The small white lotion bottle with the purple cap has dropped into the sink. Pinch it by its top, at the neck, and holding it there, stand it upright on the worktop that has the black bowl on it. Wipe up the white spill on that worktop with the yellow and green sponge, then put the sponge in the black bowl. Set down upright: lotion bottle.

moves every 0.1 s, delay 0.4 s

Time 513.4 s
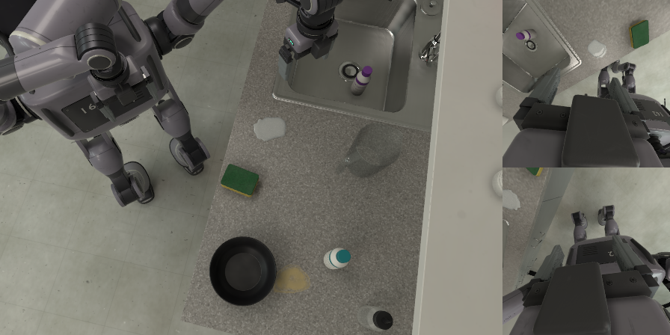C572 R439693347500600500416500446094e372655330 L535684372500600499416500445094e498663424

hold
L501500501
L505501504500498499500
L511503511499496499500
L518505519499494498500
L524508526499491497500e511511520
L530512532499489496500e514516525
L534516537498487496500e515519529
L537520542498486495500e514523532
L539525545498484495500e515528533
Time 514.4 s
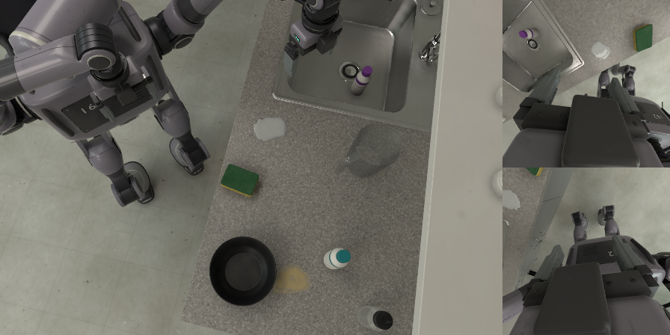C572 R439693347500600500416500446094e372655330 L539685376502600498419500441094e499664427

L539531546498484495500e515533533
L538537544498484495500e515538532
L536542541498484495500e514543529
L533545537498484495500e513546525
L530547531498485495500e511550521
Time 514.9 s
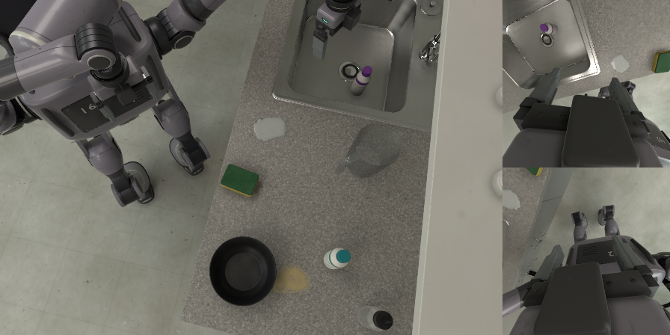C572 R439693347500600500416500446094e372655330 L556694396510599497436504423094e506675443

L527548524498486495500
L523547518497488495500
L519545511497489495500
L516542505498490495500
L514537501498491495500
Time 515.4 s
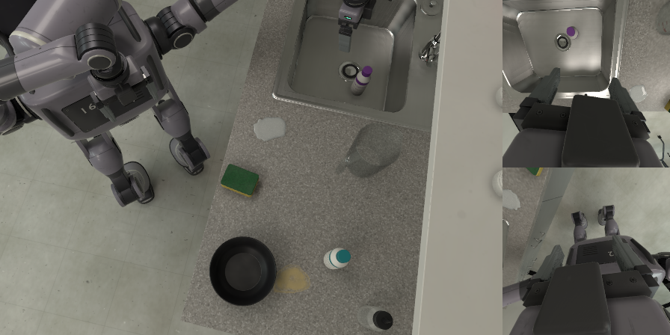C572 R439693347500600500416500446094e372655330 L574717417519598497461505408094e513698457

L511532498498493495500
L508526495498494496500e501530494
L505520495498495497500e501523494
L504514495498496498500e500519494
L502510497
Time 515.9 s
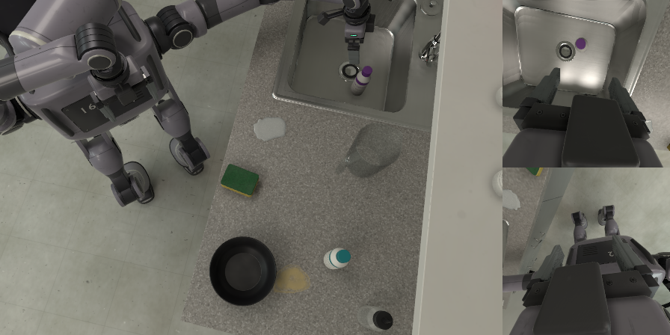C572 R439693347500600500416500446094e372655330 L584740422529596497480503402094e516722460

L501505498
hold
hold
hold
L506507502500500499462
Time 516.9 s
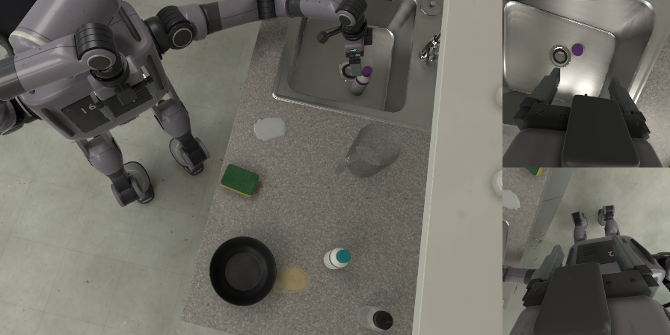C572 R439693347500600500416500446094e372655330 L587751420534594496488500401094e516734457

L518524506
L516526505
L514527503
L512527501
L509523500
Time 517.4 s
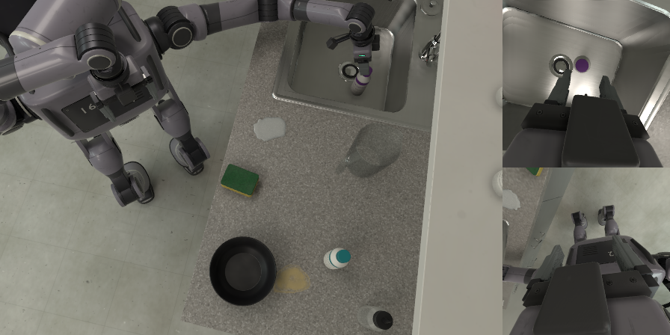C572 R439693347500600500416500446094e372655330 L598764424534594496489499401056e517735454

L507518499
L504510500
hold
hold
hold
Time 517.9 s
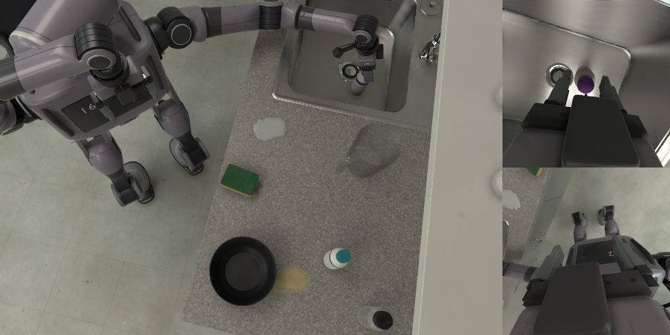C572 R439693347500600500416500446094e372655330 L603776425534594495488499401056e518739450

L500500500500500500460
L500500500500500500460
L500500500500500500460
L500500500500500500460
L500501500500500500490
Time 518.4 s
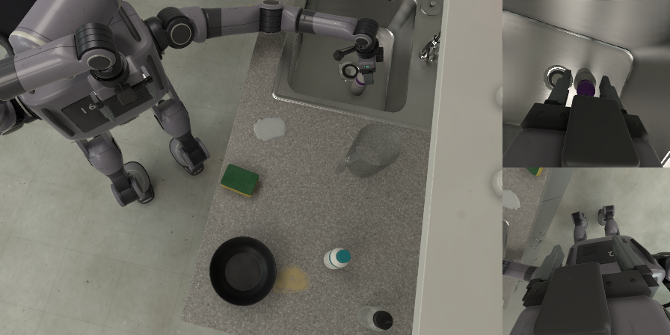C572 R439693347500600500416500446094e372655330 L605779425534594496488500401056e518740449

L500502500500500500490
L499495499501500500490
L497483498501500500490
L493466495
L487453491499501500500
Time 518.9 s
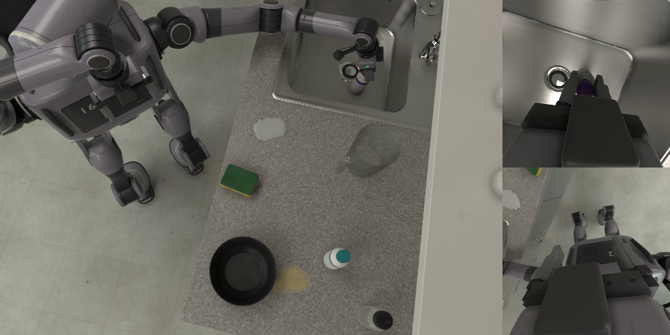C572 R439693347500600500416500446094e372655330 L605778425534594495488499401033e518740450

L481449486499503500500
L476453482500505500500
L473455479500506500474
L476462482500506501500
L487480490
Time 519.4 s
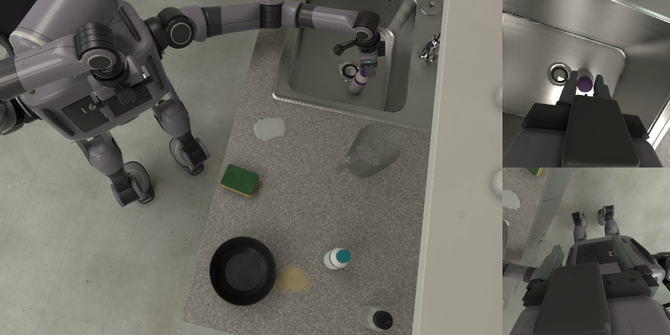C572 R439693347500600500416500446094e372655330 L602766423535594496488500401033e519736451

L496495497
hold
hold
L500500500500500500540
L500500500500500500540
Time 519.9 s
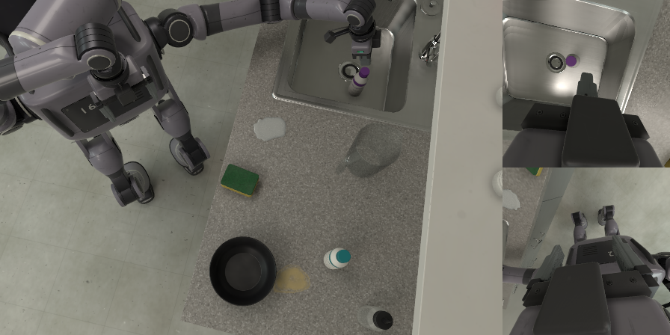C572 R439693347500600500416500446094e372655330 L591745414534594493479500402000e519730451

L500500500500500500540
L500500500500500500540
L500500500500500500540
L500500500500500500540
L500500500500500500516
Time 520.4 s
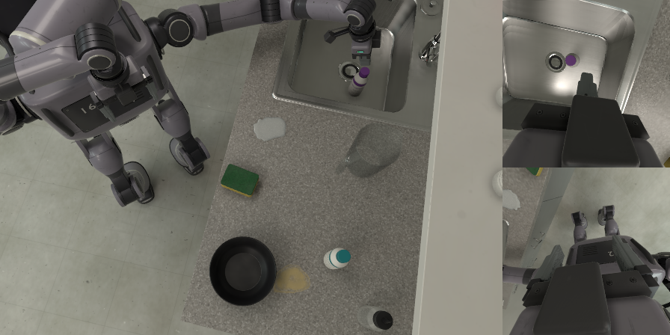C572 R439693347500600500416500446094e372655330 L591745414534594493479500402000e519730451

hold
L501502501
L504510504500499500500
L507518508500498500500
L509524511500497500500
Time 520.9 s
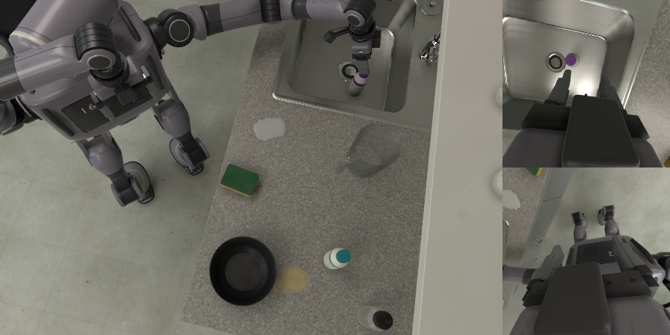C572 R439693347500600500416500446094e372655330 L591745414534594493479500402056e519730451

L510526512500496500500
L510528512500496500500
L510528512500497500500
L510528511500497500500
L510528508
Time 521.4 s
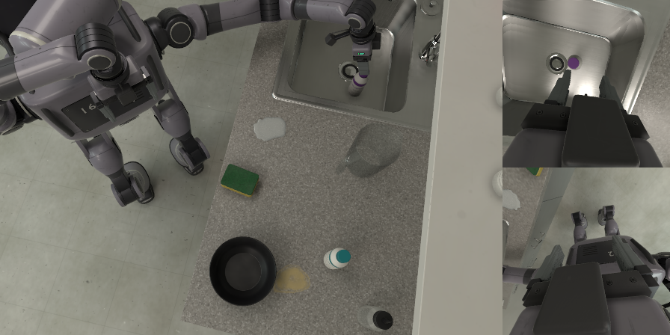C572 R439693347500600500416500446094e372655330 L594753418534594494483500402056e518733453

L510530505
L510529503
L508525501
L506518500
L503510499
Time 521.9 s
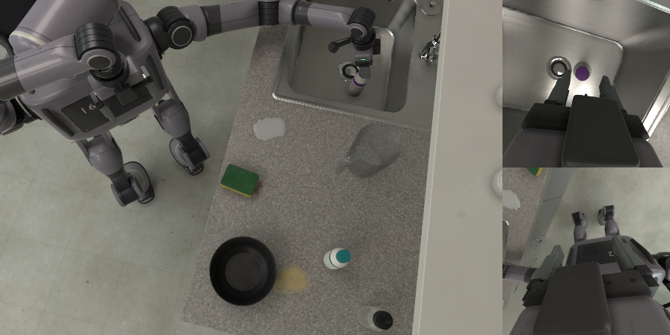C572 R439693347500600500416500446094e372655330 L599768423534594495488500401056e517739453

hold
hold
L499500500500499500460
L500500500500499500460
L500500500500500500460
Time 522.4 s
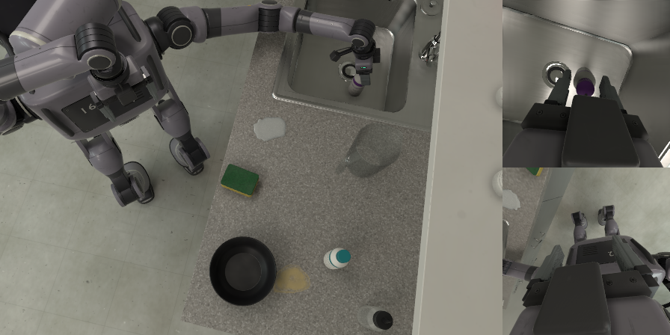C572 R439693347500600500416500446094e372655330 L602778423534594495487500401056e517741451

L500500500500500500460
L500501500500500500490
L499494500500500500490
L497481499501500500490
L493465495500501500500
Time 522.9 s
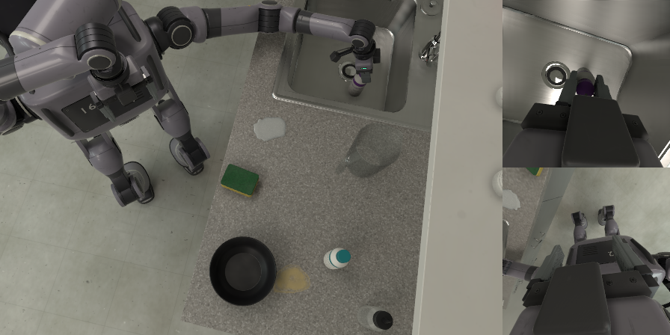C572 R439693347500600500416500446094e372655330 L602778423534594496488500401033e517741451

L488453490500501500500
L482450486500503500500
L477452482500505500500
L473455480500507500500
L472455479500507500500e502482502
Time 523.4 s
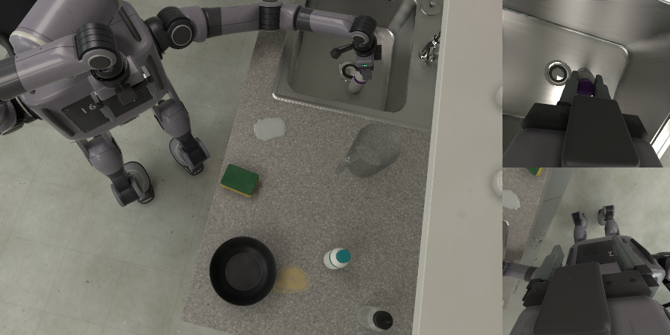C572 R439693347500600500416500446094e372655330 L600771422534594496488500401032e518739451

L472456477500507500500e504481497
L472459474499507501500e505486491
L473466468499507501500e507491483
L474473465500507500500e508491480
L474478460500507500500e507488482
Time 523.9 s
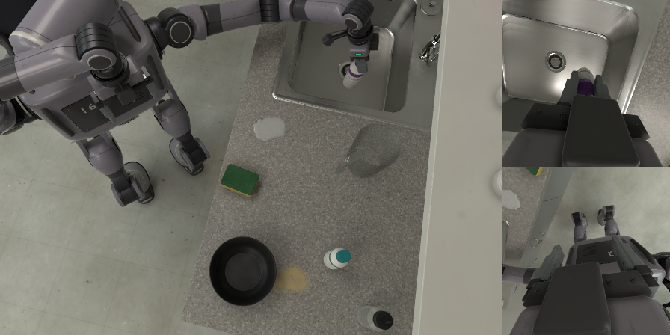C572 R439693347500600500416500446094e372655330 L589746413534594493479501402032e519731452

L474484456499506500500e506486483
Re500499499 L475490451499507500500e505486480
Re500501499 L476496449500507500500e505488477
Re499502500 L478501449500507500500e504490476
L479507451500506500500e503495476
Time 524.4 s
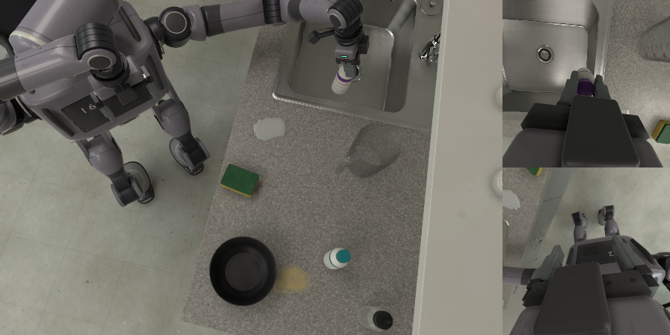C572 R439693347500600500416500446094e372655330 L575729396532594489467501406032e522724444

L483514460
L489519475
L496518490
L499509498499501500500
L500502500
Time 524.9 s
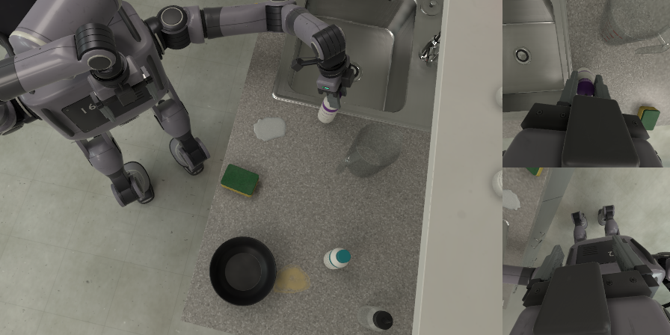C572 R439693347500600500416500446094e372655329 L563727370531594485456501410032e525719432

hold
hold
L500500501
L500502500
L500504500
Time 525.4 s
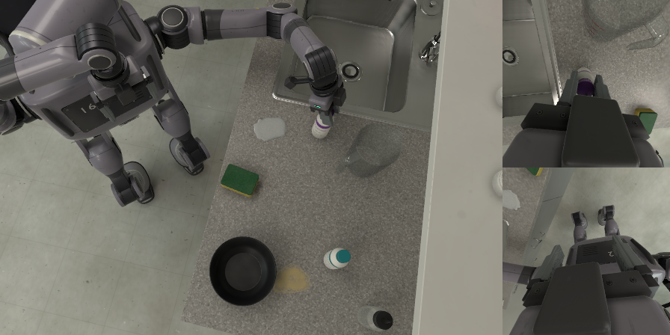C572 R439693347500600500416500446094e372655329 L560734363531594484455500411032e525721430

L500505500
L500500500
hold
hold
hold
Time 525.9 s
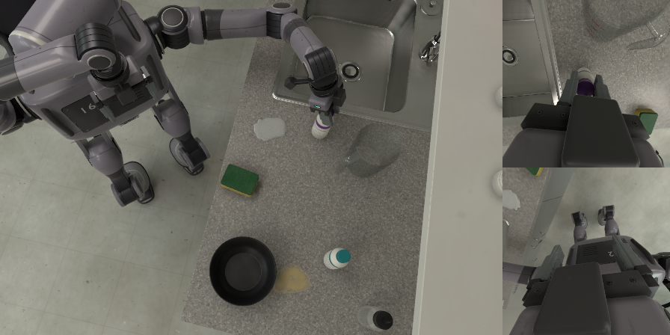C572 R439693347500600500416500446094e372655329 L560734363531594484455500411032e525721431

hold
hold
L500500500500500500540
L500500500500500500540
L500500500500500500540
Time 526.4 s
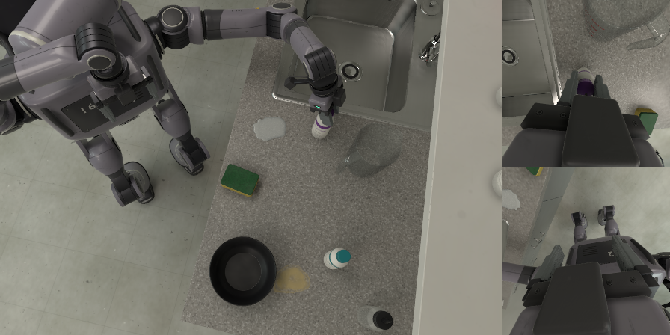C572 R439693347500600500416500446094e372655329 L560734363531594484455500411032e525721431

L500500500501500500540
L500500500501500500539
hold
hold
hold
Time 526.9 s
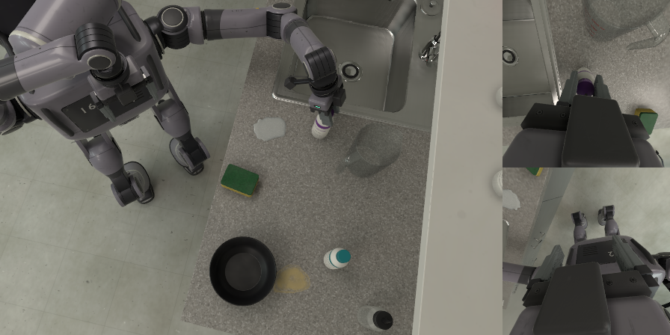C572 R439693347500600500416500446094e372655329 L560734363531594484455500411061e525721430

L499495500
L497484501
L492472501e500486494
L483462498e499476493
L473464492e498472493
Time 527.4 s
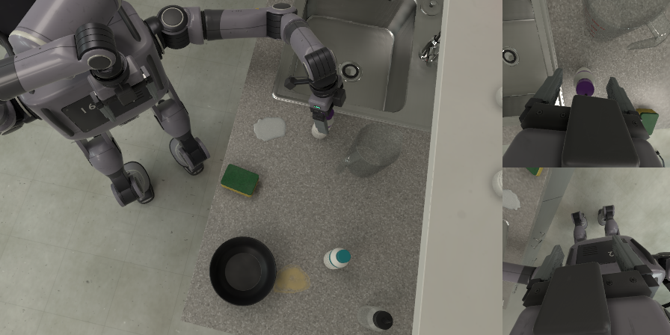C572 R439693347500600500416500446094e372655329 L560734363531594485455501411085e525721430

L463479485499499500500e498479491
L457496478499498499500e498485491
L456512475499498498500e498488493
L457519473499498498500e498488491
L458523473498497498500e497487488
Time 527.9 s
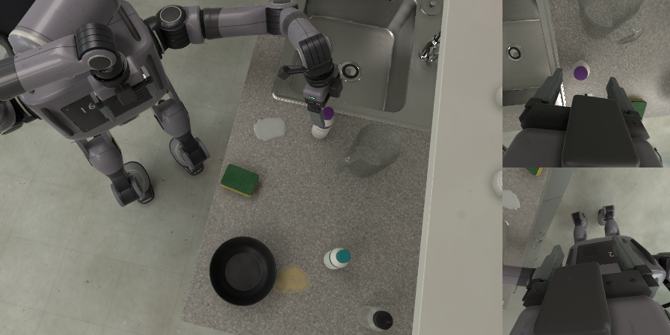C572 R439693347500600500416500446094e372655329 L551719361531594485455501411085e525710426

L458523473498497498500e497490482
L458523474499498497500e497495475
L458522474499498497500e495492471
L458523474499498498500e493491469
L458522474498498498500e490493464
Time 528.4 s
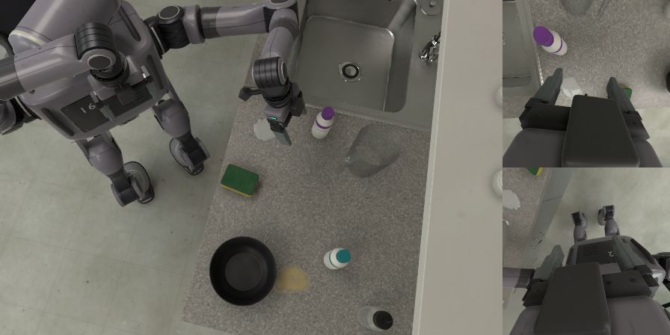C572 R439693347500600500416500446094e372655329 L531725349535592484458500409085e524705422

L459522474498498498500
L463520477499498498500
L471516482499498498500
L480511488e490496480
L490505494e494493492
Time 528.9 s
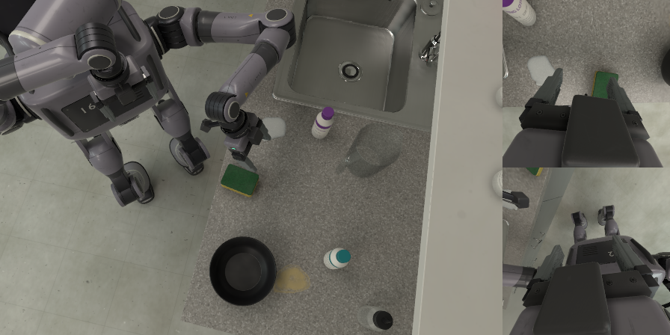C572 R439693347500600500416500446094e372655329 L509737335541590484462501407085e521701406

Le498496499
hold
hold
hold
L503510498
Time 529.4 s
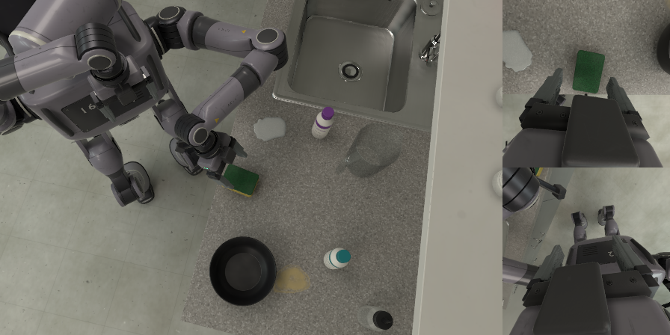C572 R439693347500600500416500446094e372655329 L496744326544588484465500406085e516700393

L506520496
L508527495500501499500
L508528495
L507526496
L506521498
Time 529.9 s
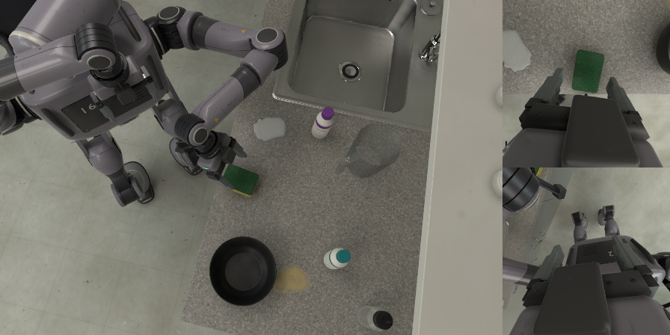C572 R439693347500600500416500446094e372655330 L496745326543589483464500407085e516701393

L503511499
hold
hold
L500500500500500500460
L500500500500500500460
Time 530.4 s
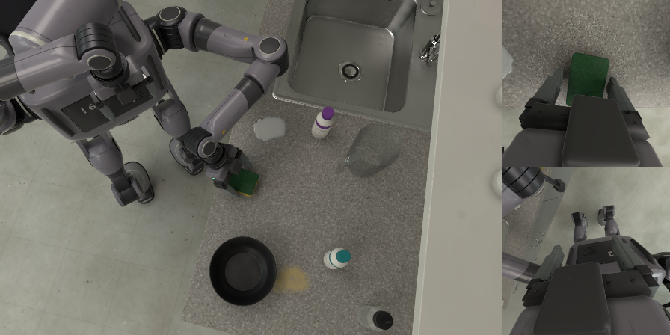C572 R439693347500600500416500446094e372655330 L500758324544588483464500407085e518708392

L500500500500500500460
L500500500500500500467
hold
hold
hold
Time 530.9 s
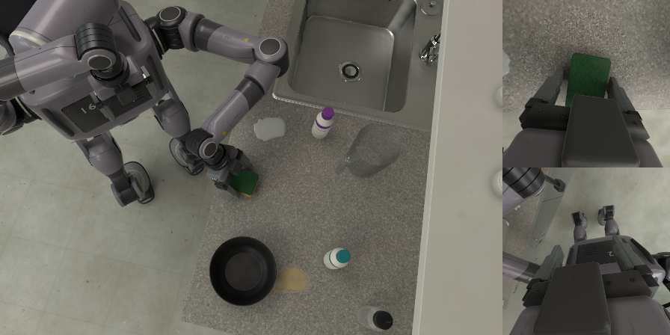C572 R439693347500600500416500446094e372655330 L500759324544588483464500407077e518708392

L500501500500500500496
hold
hold
L503492507500504501500
L506484516500507501500
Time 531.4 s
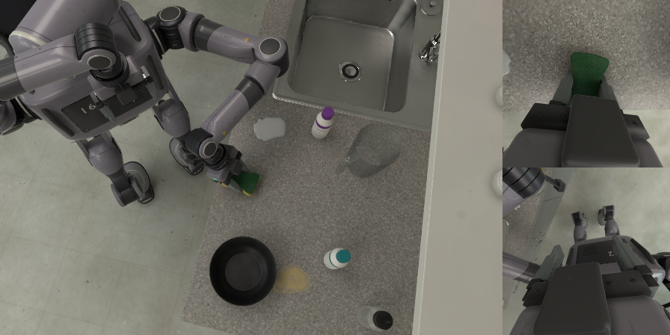C572 R439693347500600500416500446094e372655330 L500759324544588483464500407046e518708392

L512481529499511500500e513492540
L515485539500514500500
L518492546500515500500
L519499548500515500500
L518508546500515500500
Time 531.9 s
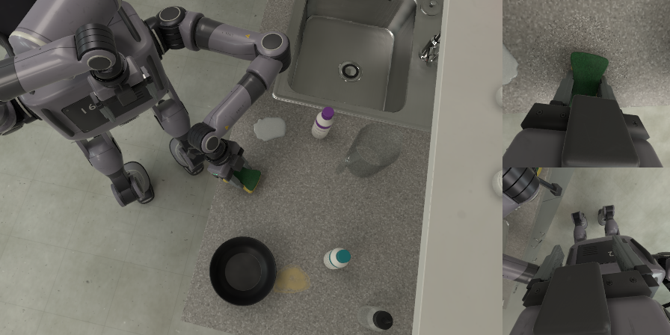C572 R439693347500600500416500446094e372655330 L501756327543588481459500409045e520707397

L516513542500514500500
L512516531501511500500
L507515520501508500500
L503510509
hold
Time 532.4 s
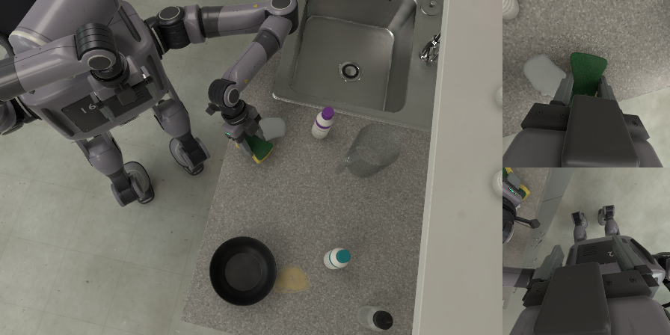C572 R439693347500600500416500446094e372655329 L510753350536588469436500423045e525711430

L500501501501500501500
hold
L501500500500500500500
hold
L500501500
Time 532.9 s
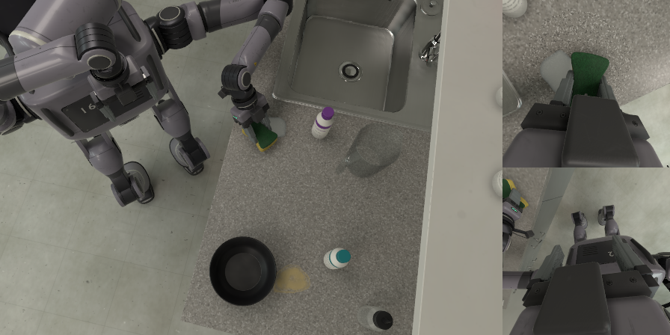C572 R439693347500600500416500446094e372655329 L513759359533588465427500431045e522716445

hold
L499503504
L500505508
L504505515
L509503521
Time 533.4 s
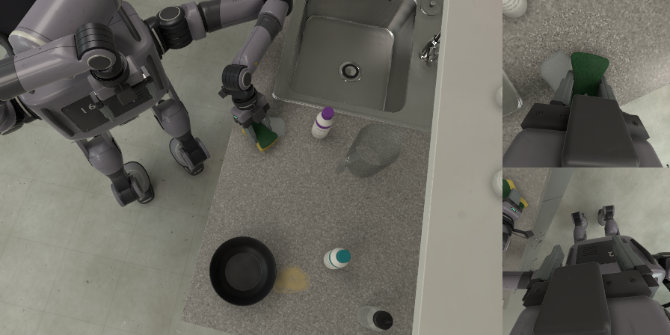C572 R439693347500600500416500446094e372655329 L513759359532588466427500431045e522716445

L517502524
L523502524
L526503521
L526503516
L522503508
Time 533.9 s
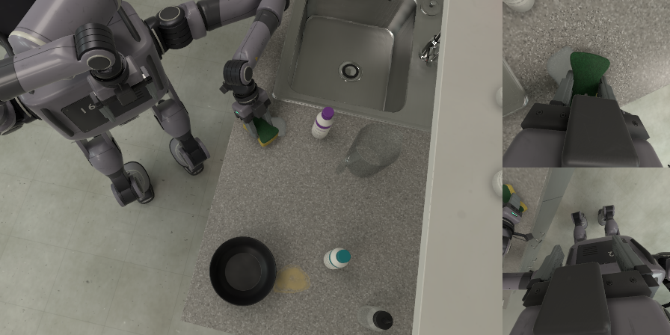C572 R439693347500600500416500446094e372655329 L515760364532588465427500431045e520718452

L517503500
L509503491
L501503483
L491502477
L483502475
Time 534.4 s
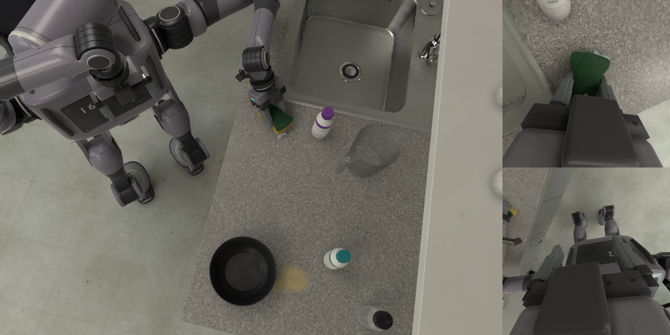C572 R439693347500600500416500446094e372655329 L526760373532588465427500432045e513721464

L477503476
L474503480500500500500
L474502486
L478502493
L485503502
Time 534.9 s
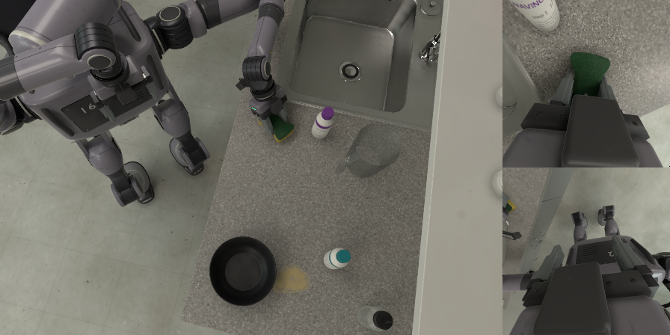C572 R439693347500600500416500446094e372655329 L525760365533588466427500431045e518719455

L493503511
L502503519
L511503523
L519503524
L524503523
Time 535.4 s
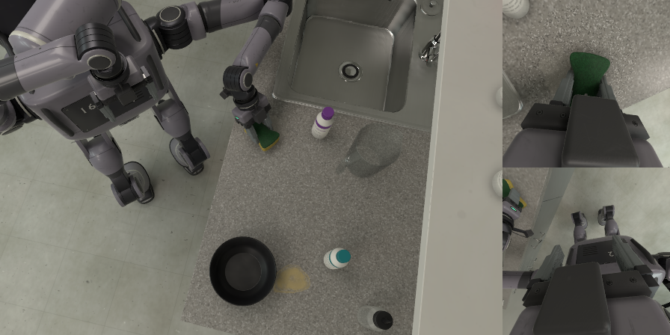C572 R439693347500600500416500446094e372655329 L514760360533588466427501431045e521718448

L526503519
L525503514
L520503507
L514503501
hold
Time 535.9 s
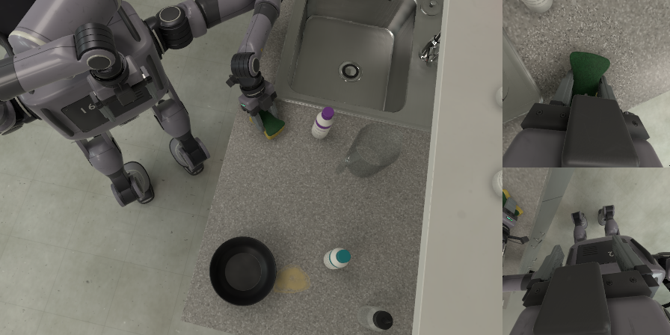C572 R439693347500600500416500446094e372655329 L520760370533588465427500431045e516720460

hold
L502503500
hold
L502502498
L500497489500501500500
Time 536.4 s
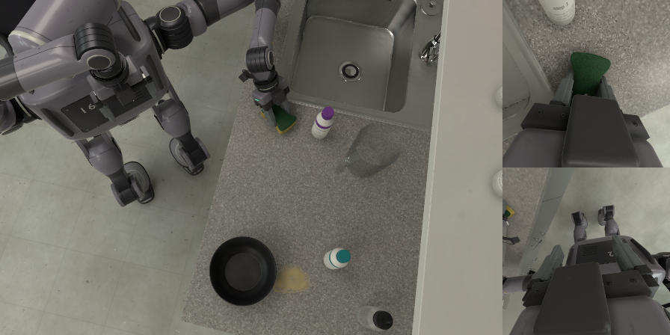C572 R439693347500600500416500446094e372655329 L528760373532588466427500431045e513721464

L497491477500502500500
L492483463499503499500
L490476454498504499500
L489474450498505499500
L489474450498505499500
